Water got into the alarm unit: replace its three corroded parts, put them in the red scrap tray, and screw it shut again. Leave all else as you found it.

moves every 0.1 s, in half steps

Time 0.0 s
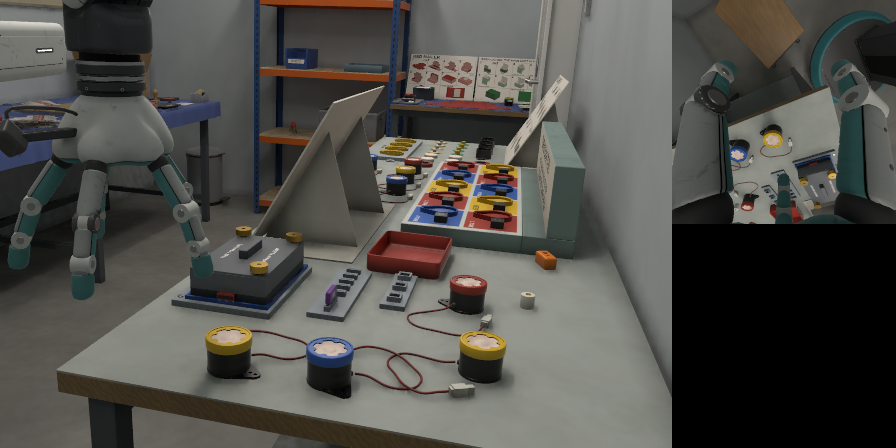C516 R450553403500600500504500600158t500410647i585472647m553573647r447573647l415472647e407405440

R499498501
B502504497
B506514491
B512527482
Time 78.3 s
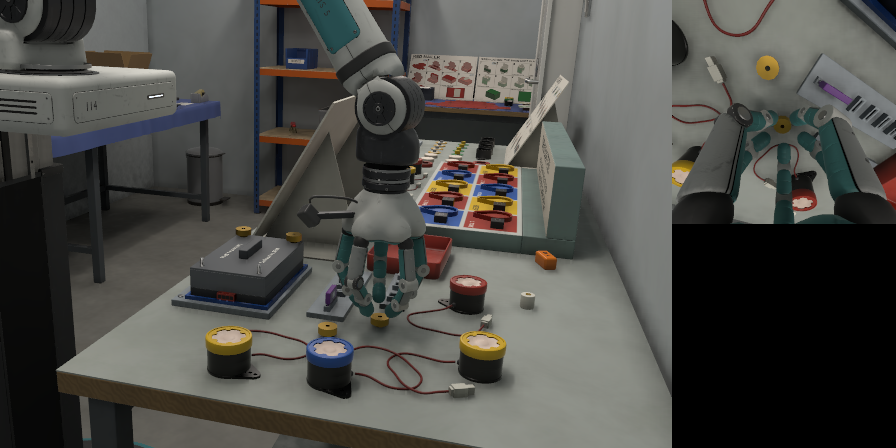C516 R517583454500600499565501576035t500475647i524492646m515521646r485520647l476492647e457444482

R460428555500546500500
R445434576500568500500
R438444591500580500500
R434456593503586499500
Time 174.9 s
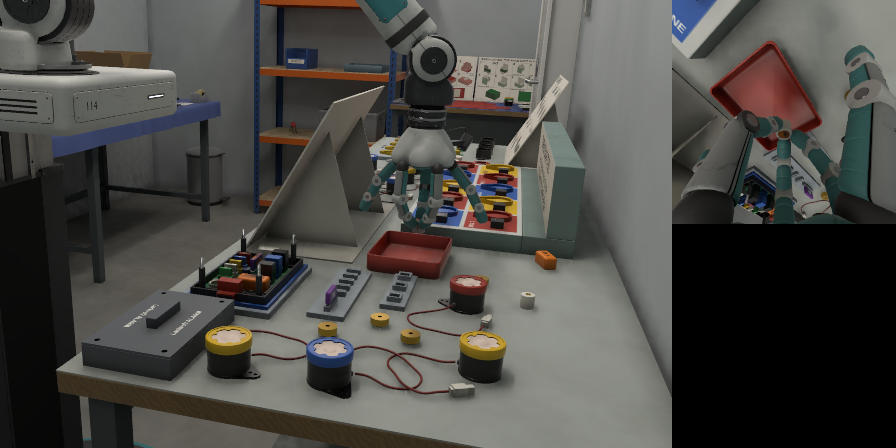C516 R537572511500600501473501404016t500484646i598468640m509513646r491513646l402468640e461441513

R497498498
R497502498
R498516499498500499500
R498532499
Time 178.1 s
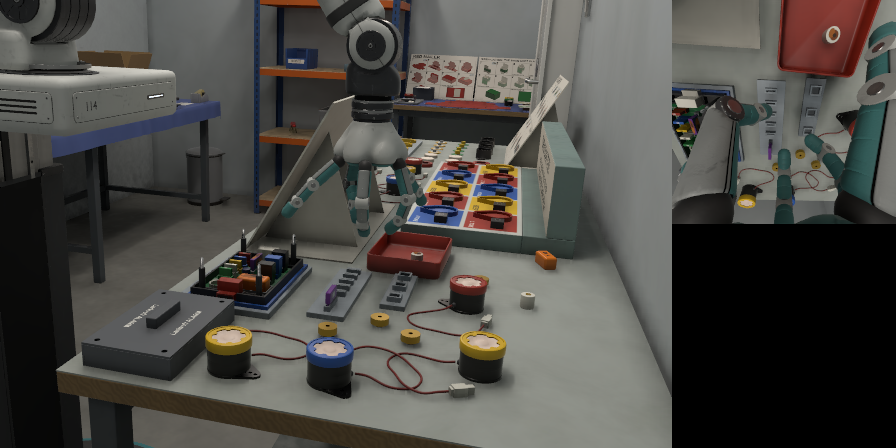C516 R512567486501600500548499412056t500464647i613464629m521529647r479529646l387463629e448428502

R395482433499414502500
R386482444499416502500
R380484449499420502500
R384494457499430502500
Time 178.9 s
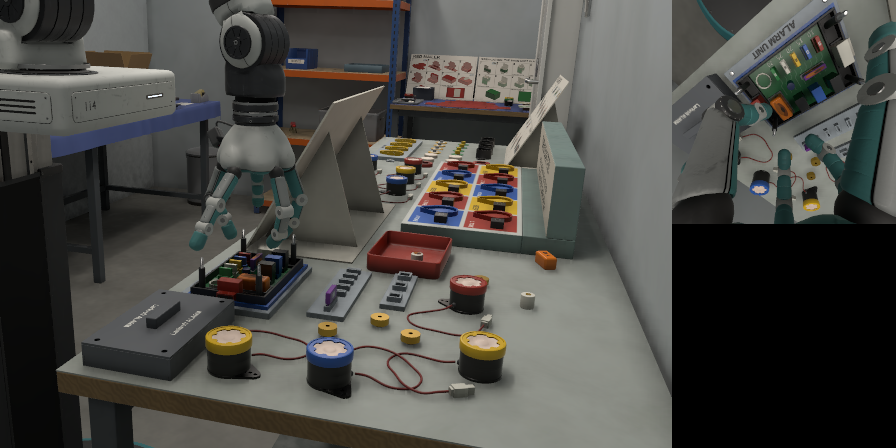C516 R475568469501600500598499479057t500464647i613464629m521530647r479530646l387463629e430417494

R494510498
hold
hold
R500512500
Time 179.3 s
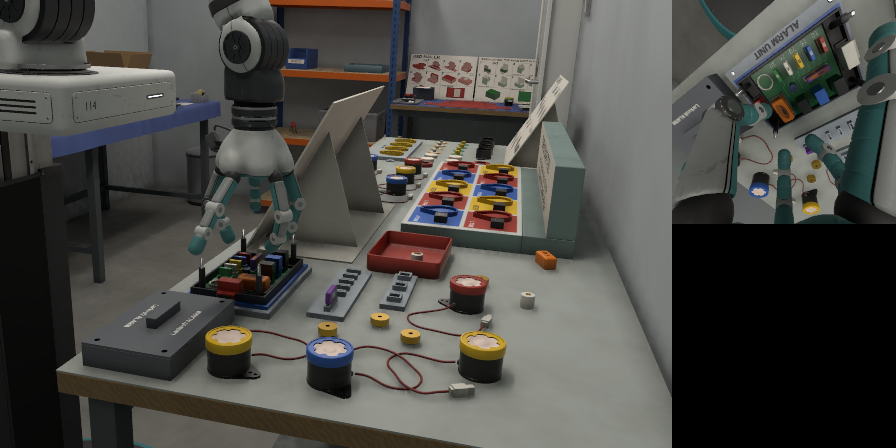C516 R475569469500600499598499479057t500464647i613464629m521530647r479530646l387463629e430417493

R500526500
R498536499500498500500
R498540499
R497540501
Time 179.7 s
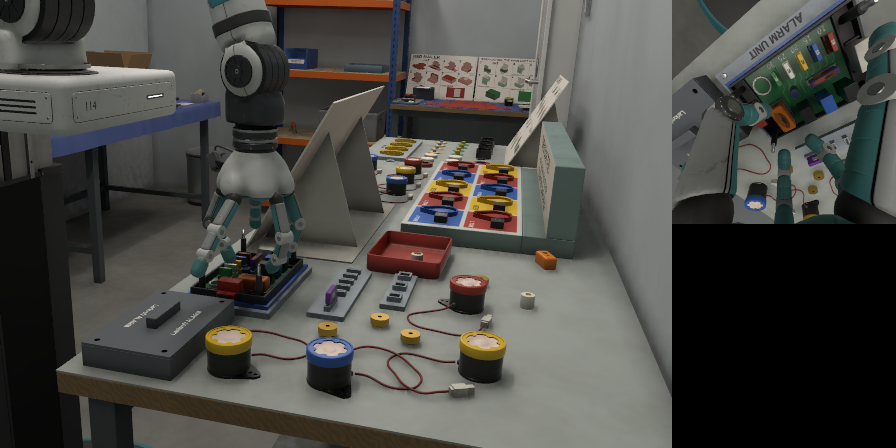C516 R475577469500600500598500480057t500464647i613464629m521530647r479530646l387463629e436421490

R497536501
R497528501
R498518499t500502500m499498500r500499500
R498508499t500501500m500499500r499500500
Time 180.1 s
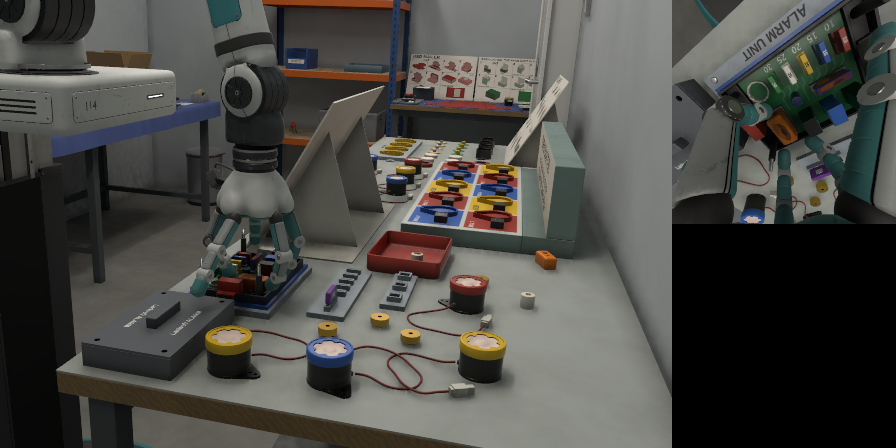C516 R475583469500600499598500480056t500465646i613464629m521529647r479529646l387463629e441425488

R497502501t500504499i498501502m498497499r502497499l502501502
Rt500501500i500499500m499499500r500499500l500501500
R494498501t500503500i501500500m498497500r502497500
Rt500504501m498497501r502497501l499500499
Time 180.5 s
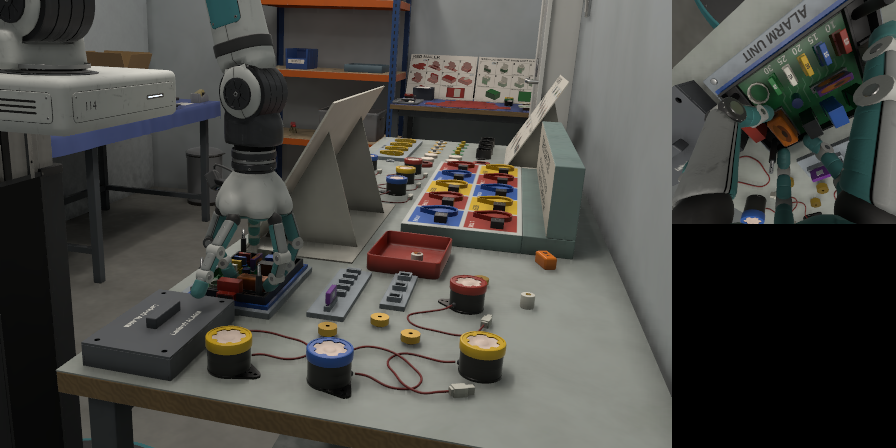C516 R474583470500600499598500480050t500467646i614463628m519527646r480527646l388464629e441426488

Rm498496500
Rt500505500m497496500r503497500
Rt500506500m497496500r503496500
Rt500501500m497496500r503496500
Rt500502499i501499499m499499499r501499499
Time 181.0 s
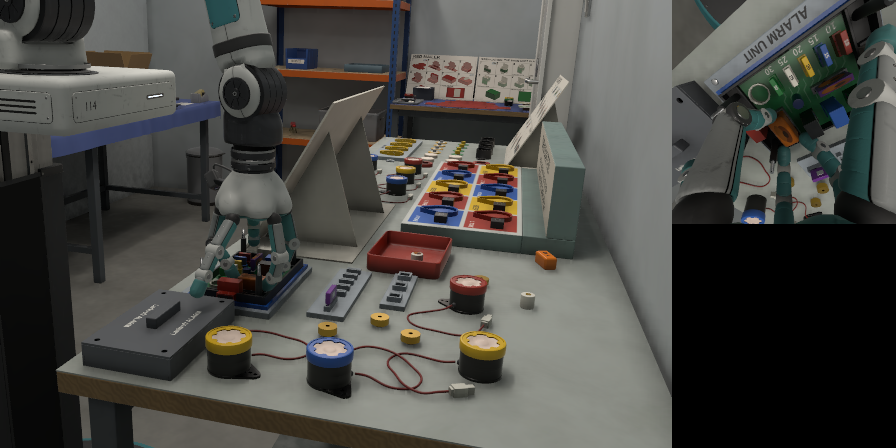C516 R474583470500600499598500480042t500471648i612464630m517522647r482524647l387464629e441425488

Rt500506497i499500500m498497498r503497498l501500501
Ri497501503r503497498l503501503
Ri495501504r503496498l505501504
Ri494502505m497498499l506502505
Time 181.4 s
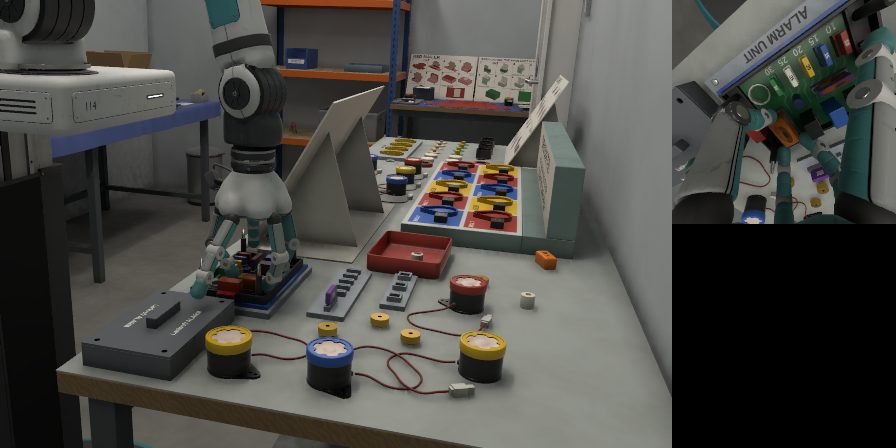C516 R474583470500600499598500480041t500472647i608465634m517522646r482525647l391465632e441426488

Rl506502505
Rl505502504
Rl505502504
Rl505502504
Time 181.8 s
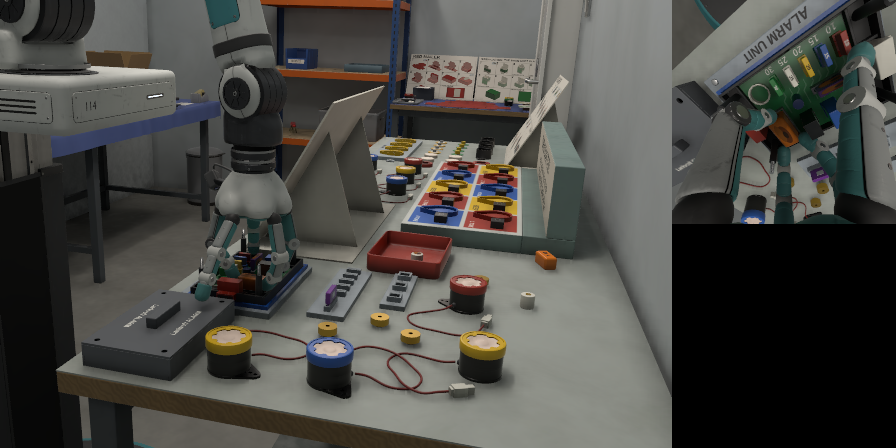C516 R474583470500600499598500480041t500472647i601467639m516522646r482525647l397467637e441426488

Rm497499499l505501503
R500492500l504501503
R500482500
R498466499
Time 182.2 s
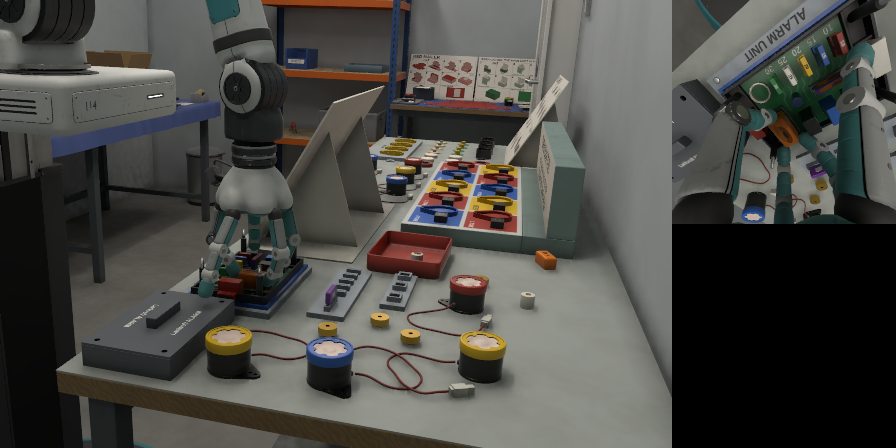C516 R475580470500600499598500480041t500473647i601468640m516522646r482525647l401468640e440425488

R497454501
R497440501
R503430502500498500500
R525432513500488500500
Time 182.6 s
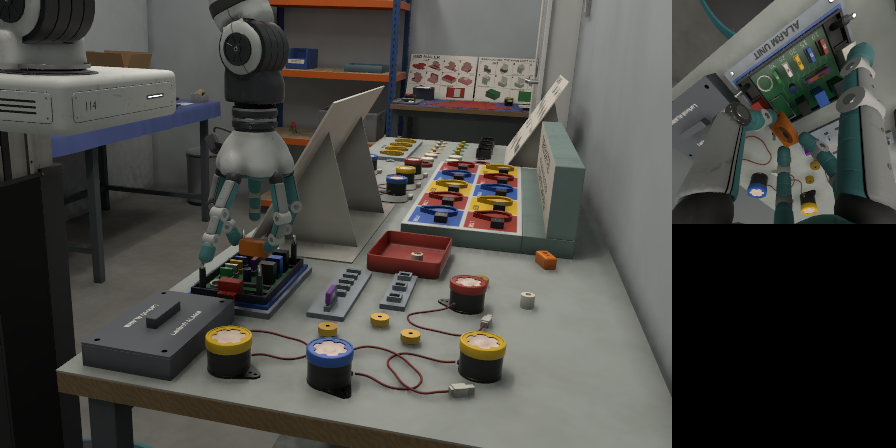C516 R475568470501600499598499482041t500473647i600468640m516522646r482525647l402468641e431417493

R554442527500478500500
R581464541502466501500
R597484550502456501500
R602500556500448500500
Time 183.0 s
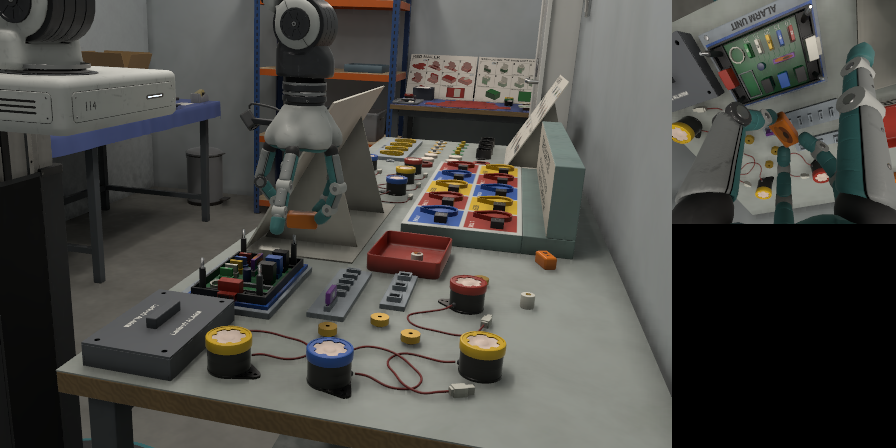C516 R493561479500600500600500509041t500473647i600468640m516522646r482525647l402468641e433417499

R600504559500444500500
R596504566500442500500
R591504572501442498500
R583504581501442498500r504495498
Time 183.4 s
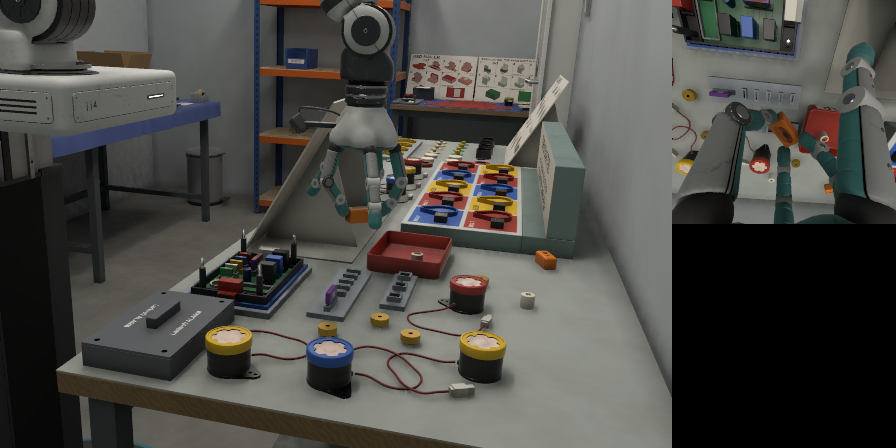C516 R514563494500600499587501550041t500473647i600468640m516522646r482525647l402468641e445424505

R577506586501442498500
R572508590501446498500
R569512591501450498500
R558520581501460498500
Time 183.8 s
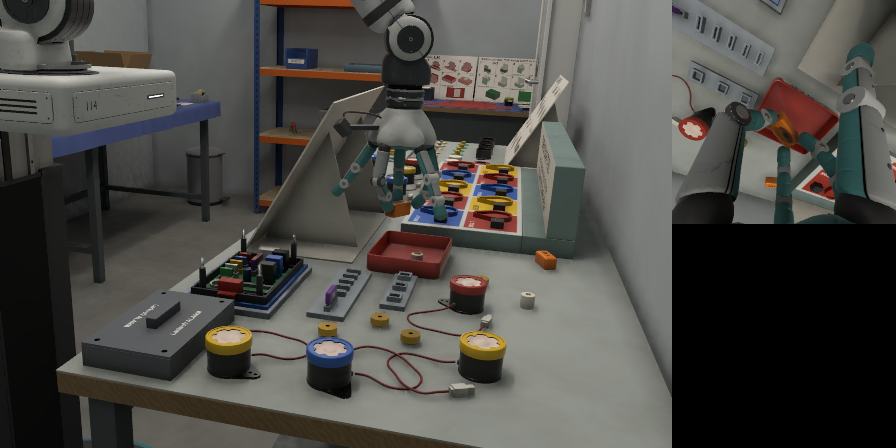C516 R530565513500600499561501579041t500473647i600468640m516522646r482525647l402468641e454432513

R546528568501470498500
R528532541501480498500
R512528518501488498500
R502516504
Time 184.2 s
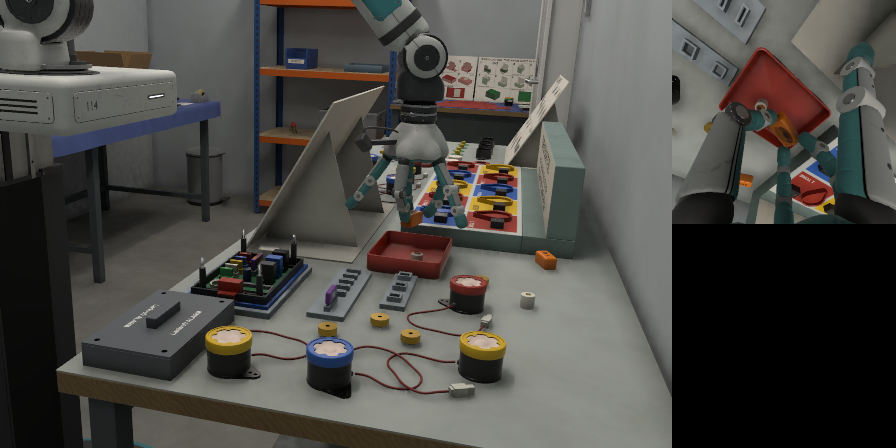C516 R535572521500600499550500587041t500473647i600468640m516522646r482525647l402468641e460439518

hold
hold
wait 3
R497496498t500504499r505494497
hold
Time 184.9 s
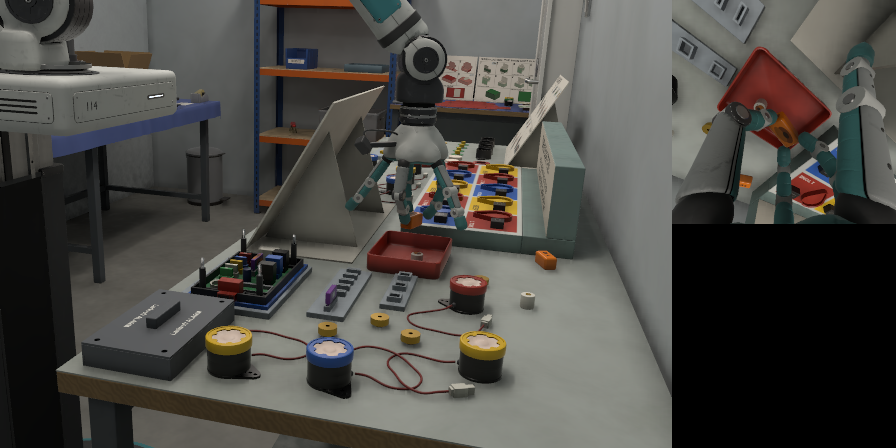C516 R535572521500600500550500586041t500473647i600468640m516522646r482525647l402468641e460439518

hold
hold
R497514498
R496532499
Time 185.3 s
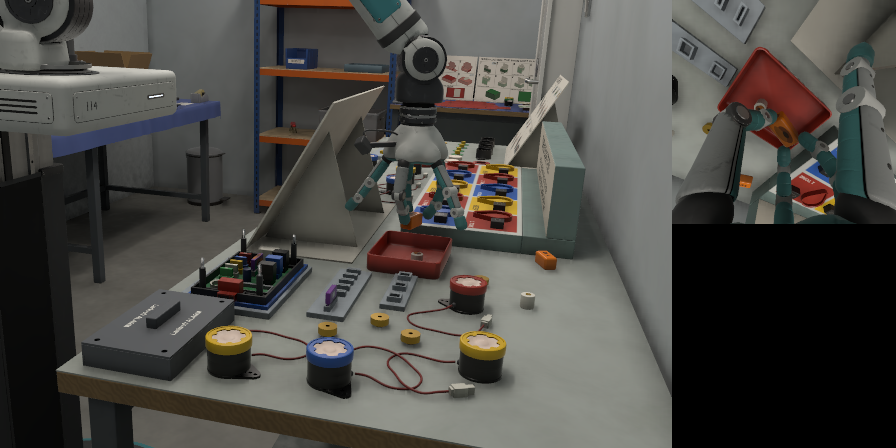C516 R535573521500600500550500586041t500473647i600468640m516522646r482524646l402468641e461440518

R496546499
R498550499
R498542499
R498530499t500503499i503499498m498499500r503496499
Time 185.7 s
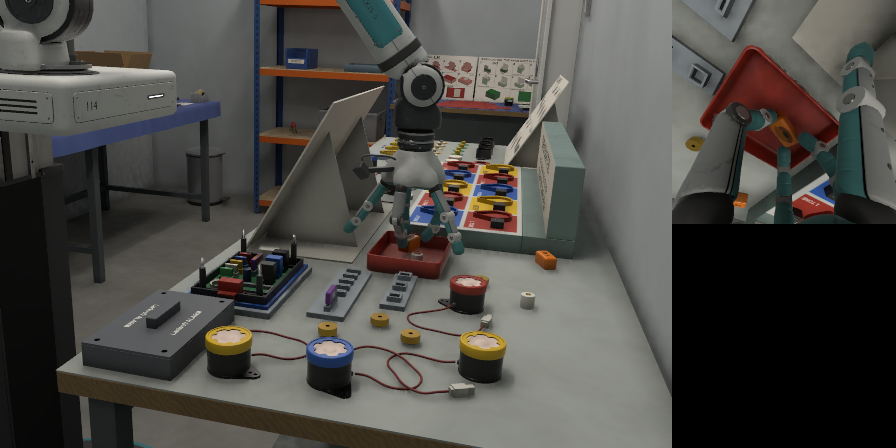C516 R535583521500600500550500586041t500473647i600468640m516522646r482524646l402468641e465446518

R497516498t500501500i501500499m499500500r501499500
R498506499t500499500i501500500m500501500r500501500
Ri499500500
Rt500499500i499500501m501501500r500501500
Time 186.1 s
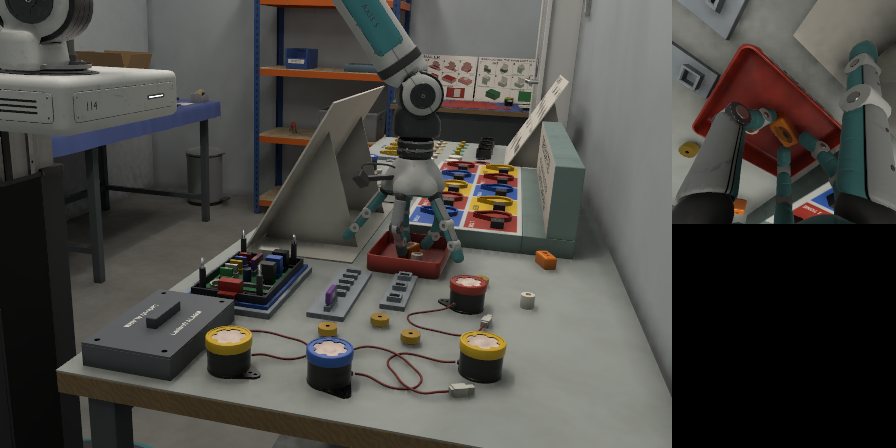C516 R535586521500600500550500586043t500471647i601467639m516523647r481526647l402468641e466448518

Rt500499500m501501500r499501500
Rt500497500m502503500r498502500
Rt500495500i506498496m503504500r497504500l495498497
Ri509497493r498503500l491497493
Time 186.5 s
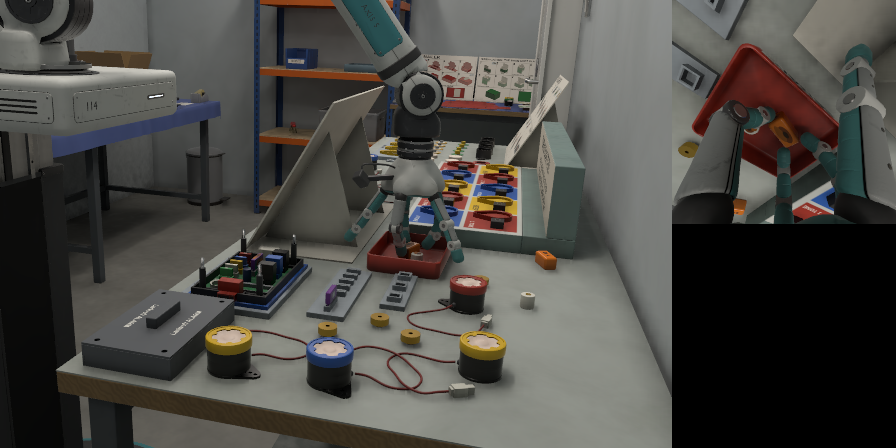C516 R535586521500600500550500586049t500468647i600468640m518525647r479528647l400468640e466448518

Ri508497493r500501500l491497493
Rt500499499i508497493r501499500l493498493
Ri506498494l492497493
Ri505499496l493498494
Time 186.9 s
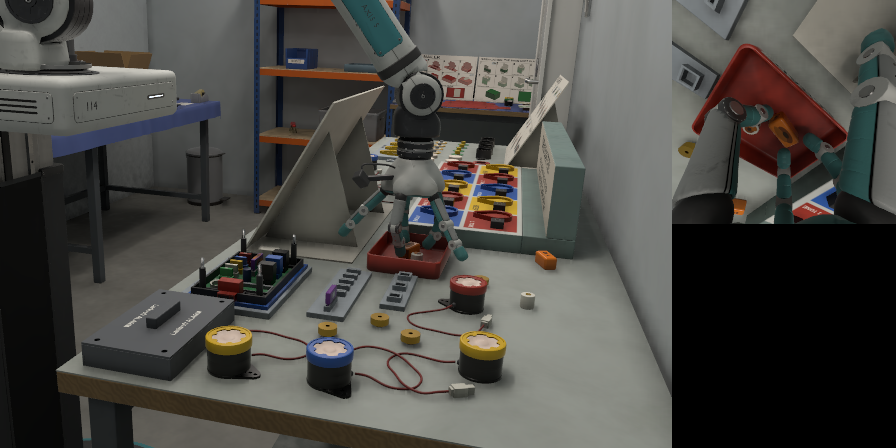C516 R535586521500600500550500586053t500466647i610464632m520527647r479528647l393465635e466448518

R497496498l493498494
R497488498l497499497
R498480499
R498470499
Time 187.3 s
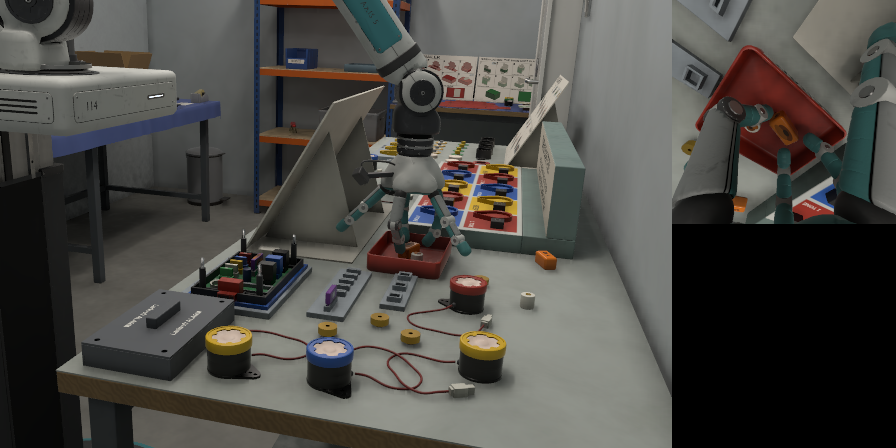C516 R535584521500600500550500586053t500466646i613464629m520527647r480528647l389464631e465446518

R495460497500498500500t500501500m499499500r502498500
R476444479504492505500t500505500m497496500r503495500
R455434457509486508500r503495500
R432444434510480510500t500505500m497496500r503495500
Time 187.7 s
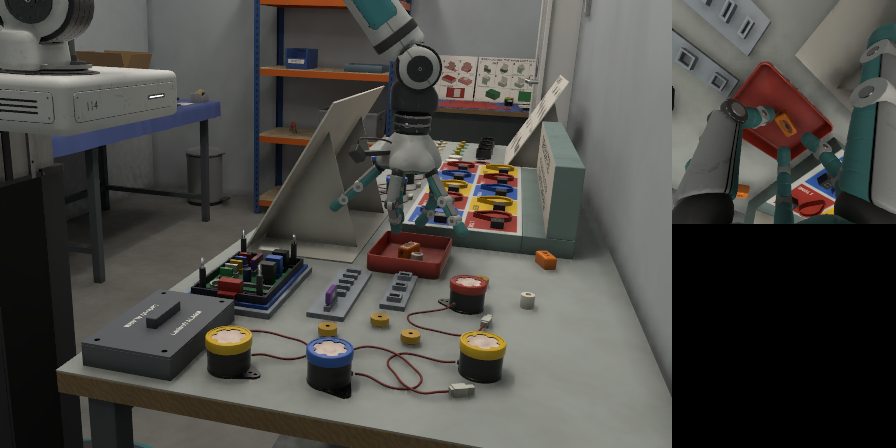C516 R530573517498600502546499589045t500469646i613464629m518524647r482524647l389464631e459438515

R415462422509476511500t500501499m499499499r502498499
R404474420508472513500t500504498i498500502m497496498r503496498l500500499
R398478425508470513500t500502501i500499500m499499500r501499500l498499498
R393480436508468513500t500502500m499498500r502498500l498499498
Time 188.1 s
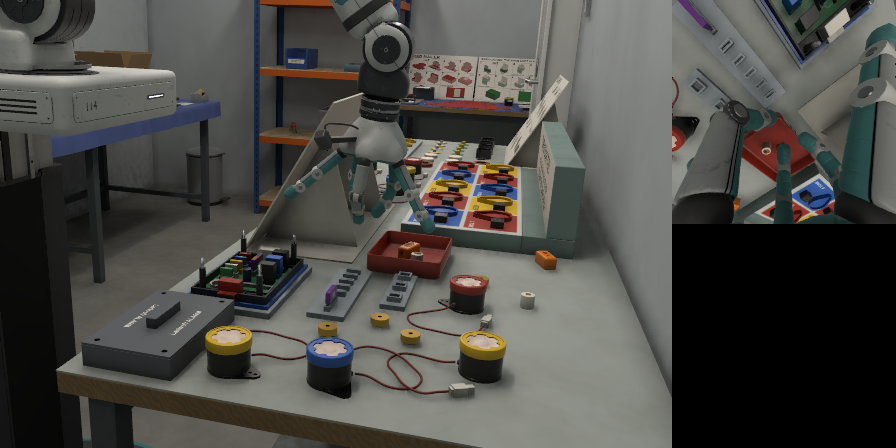C516 R511567501489599508527496596037t500473645i612464630m515521646r485521646l391464633e450429506

R388480448505468513500t500502499i497501502m499498499r502498499l500500499
R383482459503470509500t500501500i501500499m500501500r501500500l497499497
R379484468499472504500t500499501r499502501
R386496475499476502500m501501501l497499498
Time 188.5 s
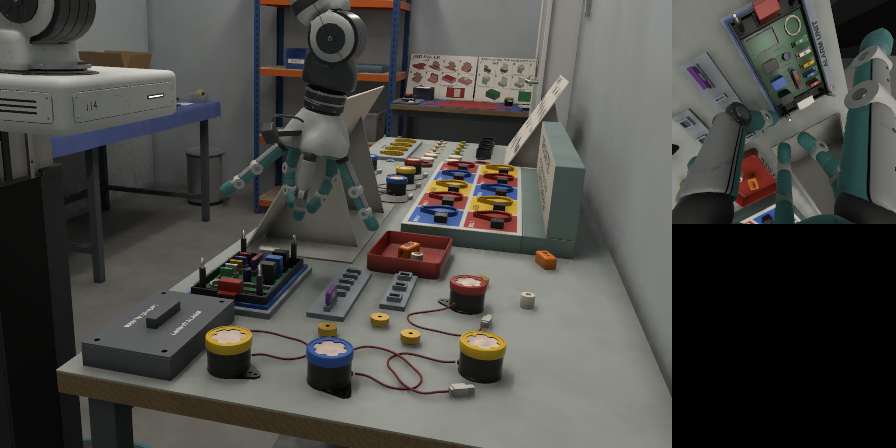C516 R486563492481598507506494600035t500474646i610464632m515521646r486520646l391464632e439420502

R402510481499480502500l496499496
R436524488499488502500i503499497l498499498
R468528493499492502500
R488520497
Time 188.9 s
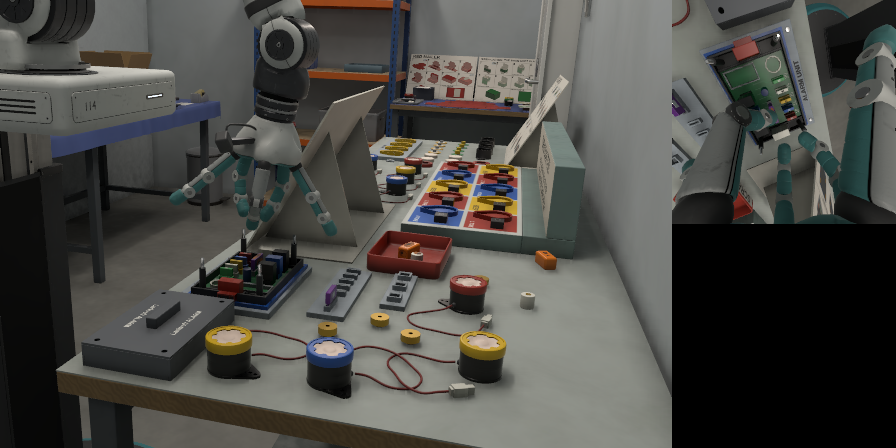C516 R472567489480598505495494600037t500473646i611464631m516521646r485522647l387463629e435418501

hold
hold
hold
R499516502
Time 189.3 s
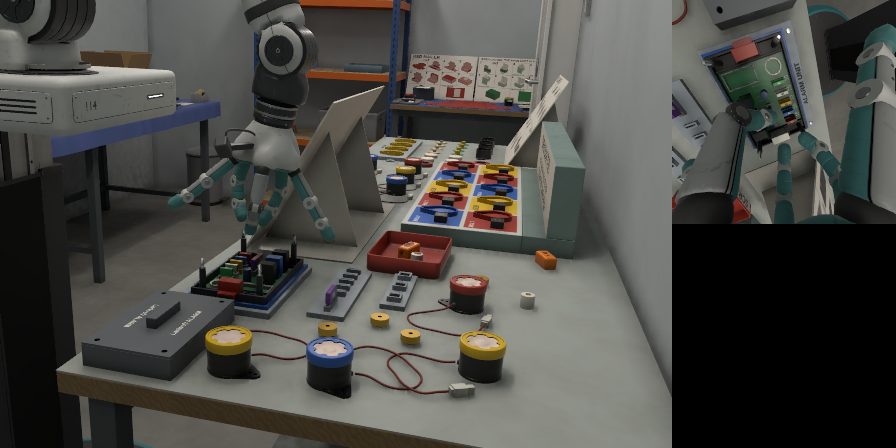C516 R472569489480598505495494600037t500473646i611464631m516521646r485522647l387463629e436419501

R502536501500502500500
R502548501
R500548500
R496540499
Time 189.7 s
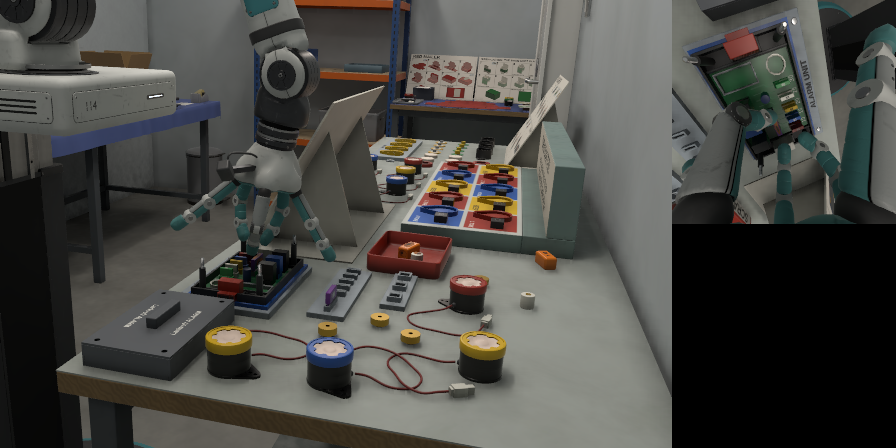C516 R472578489479598505496494600037t500473646i611464631m516521646r485522647l388463629e443424499

R497528498
R498512499
hold
hold
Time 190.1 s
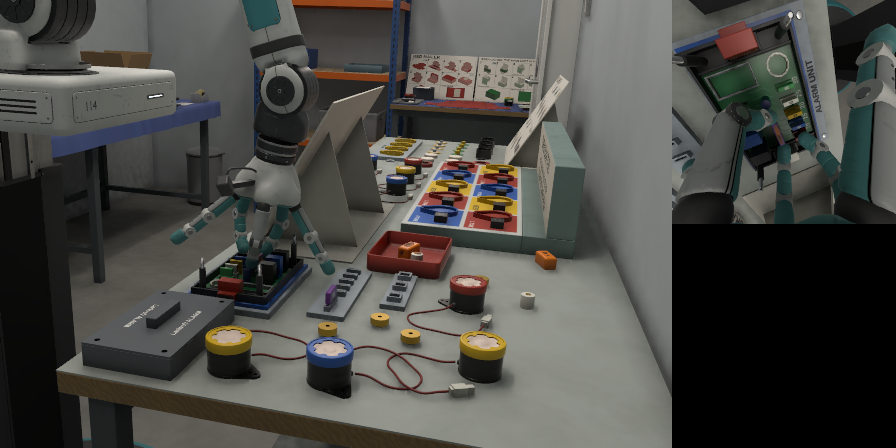C516 R472581489480598505496494600037t500473646i611464631m516521646r485522647l388463629e446427498

R498500499
hold
hold
R498500499501500498500r499500500
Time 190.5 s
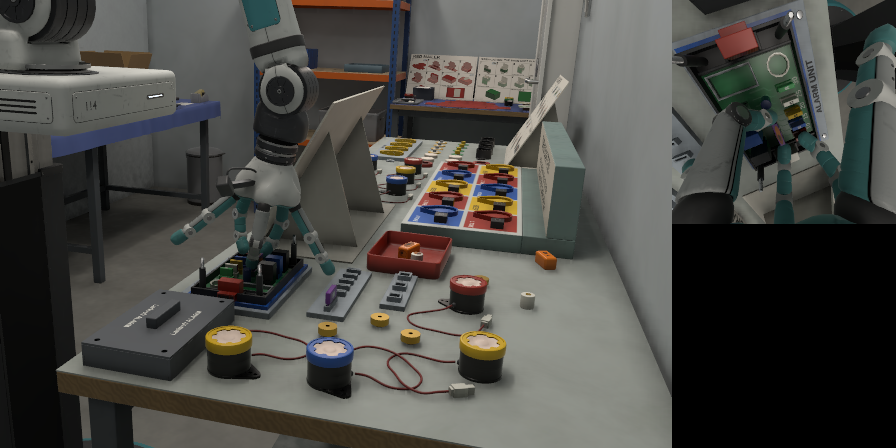C516 R472582489480598505496494600037t500473646i611464631m516521646r485522647l388463629e446427498

Rt500502500i501500498m499499500r501497500
R498500499t500505500m497497500r502496500
hold
Rt500501499m499499500r501498499
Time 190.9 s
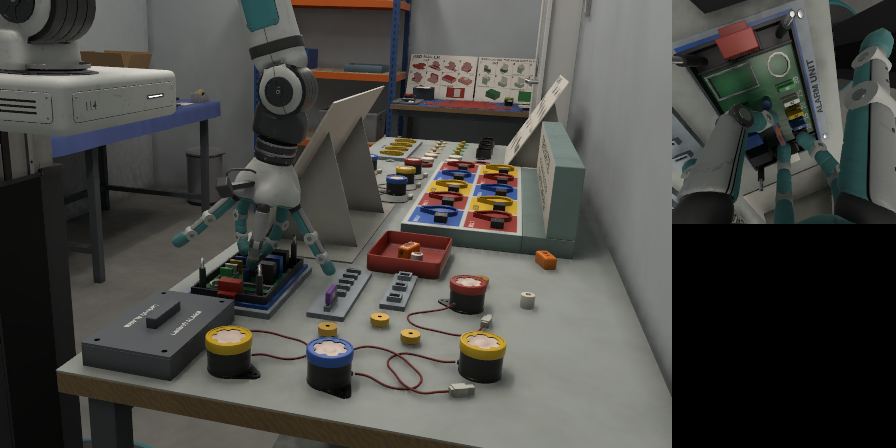C516 R472582489480598505496494600033t500476647i609465633m514519646r486520647l388463629e446427497

Rt500504497i502499498m499498498r503495497l502501502
Rt500507496i499500501m497496497r504493496l505502505
Rt500508496i496501504l507503506
Ri495502504m498497499r504492497l507502506
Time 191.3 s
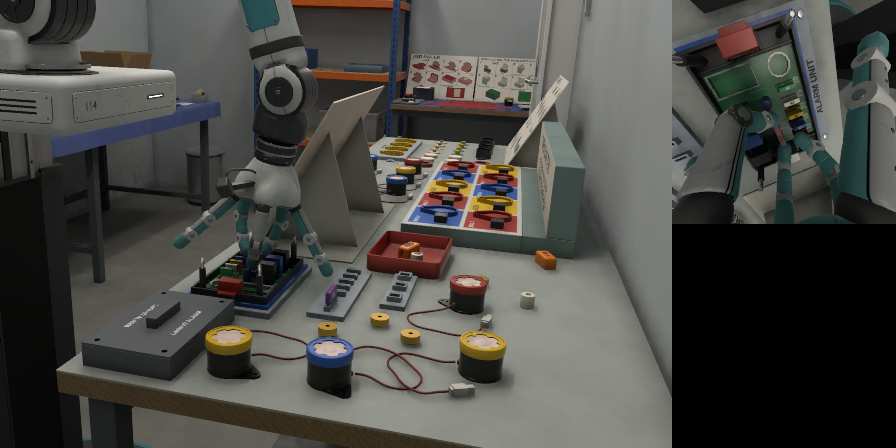C516 R472582489480598505496494600029t500476646i607465635m512516644r487520647l392465633e446427497

Rt500507497i495502504r504492496l506502505
Ri494502504l506502505
Rr504491496
hold
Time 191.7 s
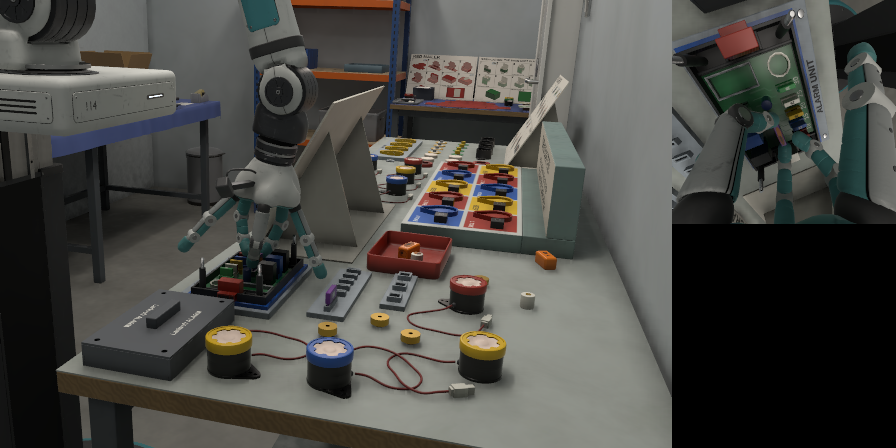C516 R472582489480598505496494600028t500477645i599468640m511515644r487520647l399467639e446427497

Ri496501503
Ri495501503
Ri497501502
R498496499i501500499
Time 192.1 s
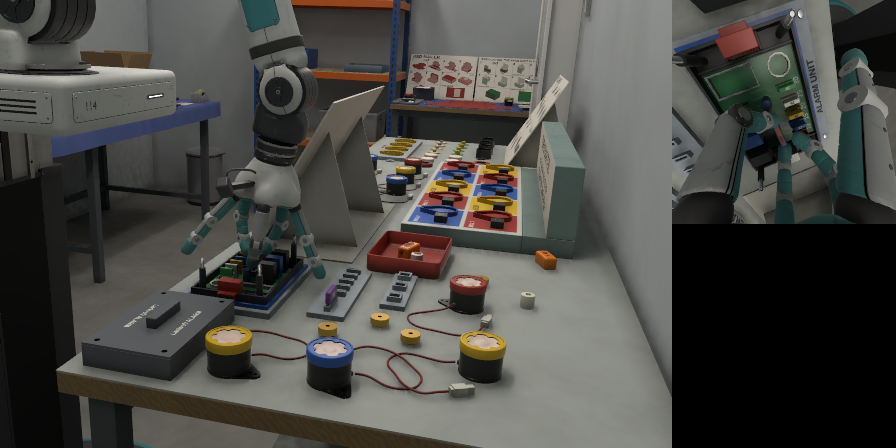C516 R472582489480598505496494600028t500477645i595469643m511515644r487520647l400467640e446427497

R498490499i500500499
R498480499
R498466499i497501502
R498452499501500498500i495502503
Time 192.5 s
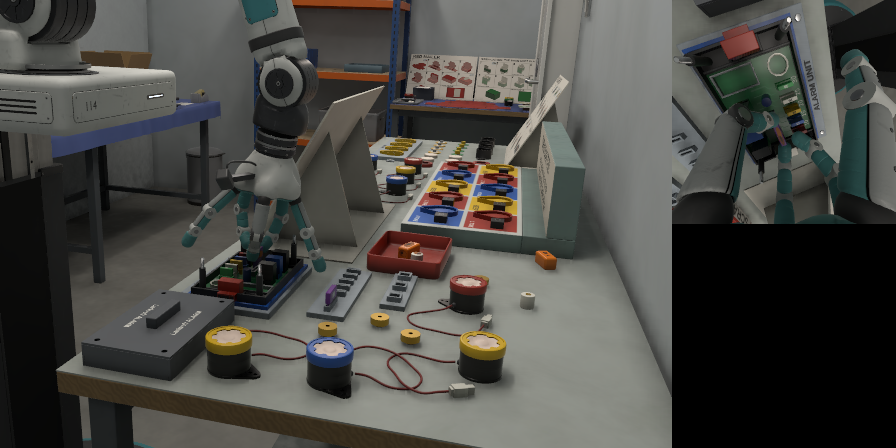C516 R472578489481598505496494600028t500477645i595469643m511515644r487520647l400467640e443424498

R496438499499500494500
R507434500498496489500t500506498i498501501
R546448500497482486500
R587470501497466486500
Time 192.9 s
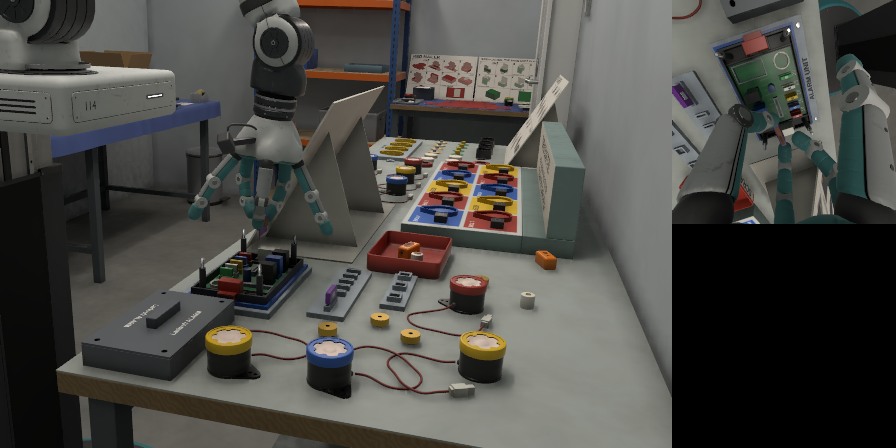C516 R476566489488599503490496599028t500477646i591471645m511515644r487520647l400467640e433417502

R613488505499452487500t500507497i499500500r504490496
R621496510500442486500
R619500521501434484500
R613498536502430487500
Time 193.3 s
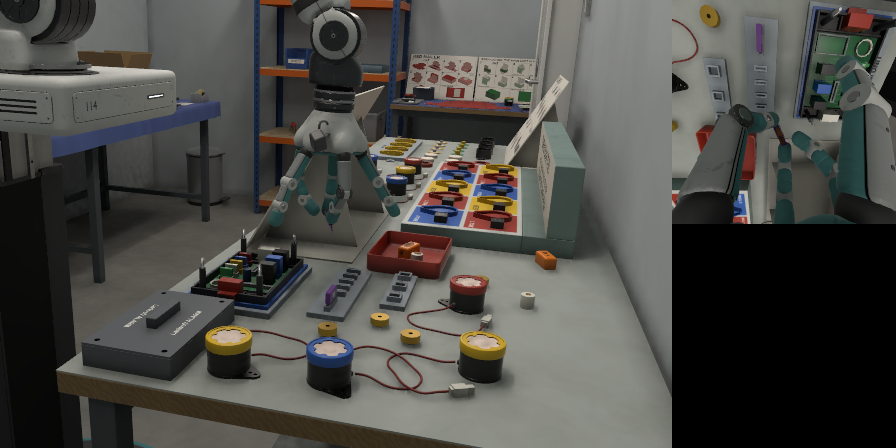C516 R502565492497600500451499587028t500477646i590471645m511515644r487520647l400467640e442422504

R609498553503432492500
R602504563501436496500
R588516563501448498500
R569526552501460498500
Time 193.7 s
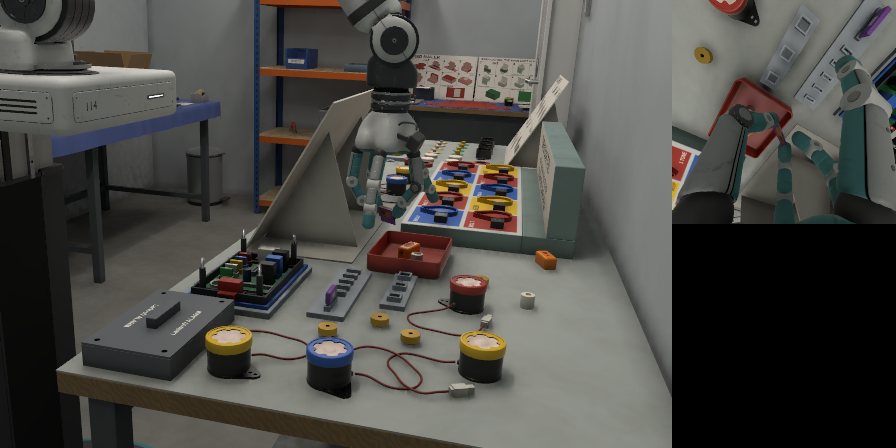C516 R524566504499600500417500556028t500477646i590471645m511515644r487520647l400467640e453431510

R542532531501476498500
R516530511501486498500
R503516502
R498504499
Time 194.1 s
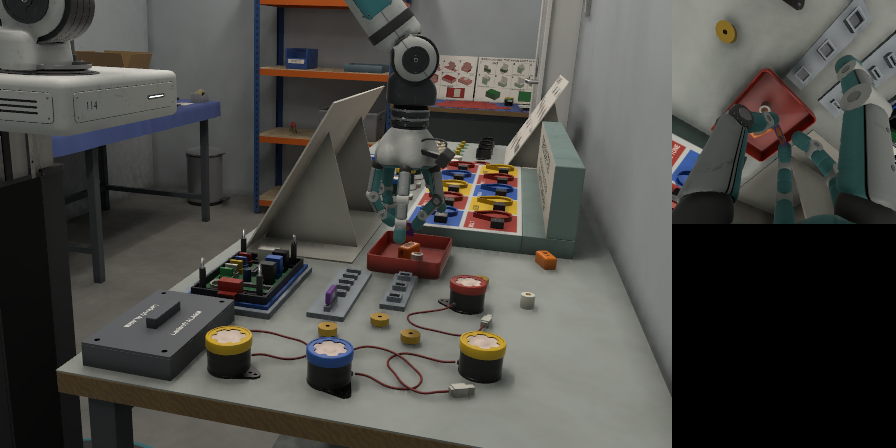C516 R530572508499600500410499545028t500477646i590471645m511514644r487520647l400467640e458437511

hold
Ri499500500m499499500r503489495
R498502499
R498516499
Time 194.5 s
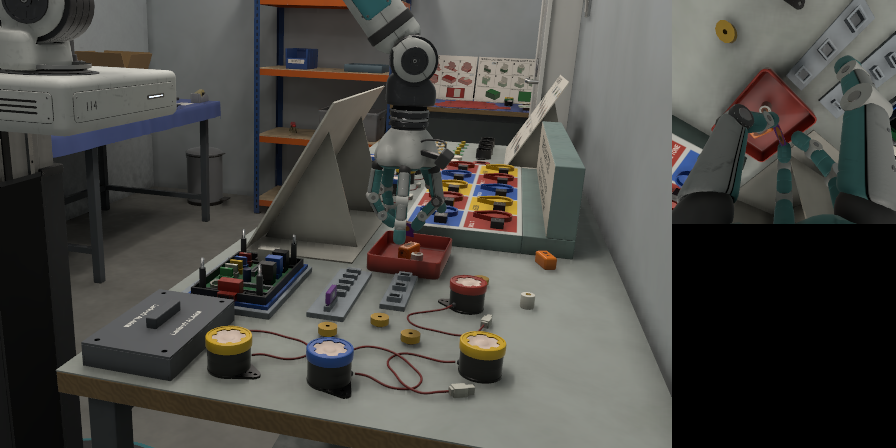C516 R530572508500600500411500545027t500477646i589471645m510514644r486520647l400467640e458437511

R498532499
R498544499
R498546499
R497538501
